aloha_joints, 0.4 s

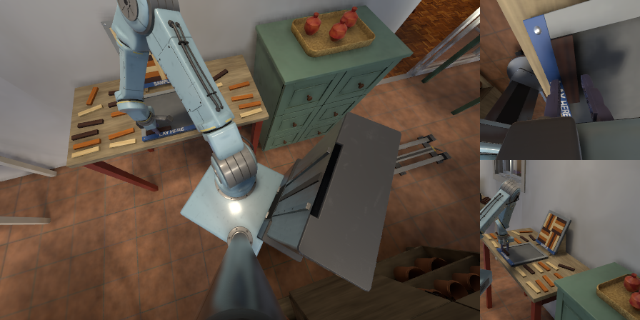R joints 32 47 38 119 -66 38 -8, 499 -31 37, 0 0 -100, 70 -71 0, 30. Torso joints 484. Camera -33 135 686, 17 -32 -93, -88 -48 0
[0.567, 0.826, 0.664, 2.084, -1.149, 0.668, -0.139, 0.42, 0.484]

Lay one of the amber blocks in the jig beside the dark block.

[0.559, 0.807, 0.733, 1.990, -1.072, 0.797, -0.279, 0.42, 0.484]
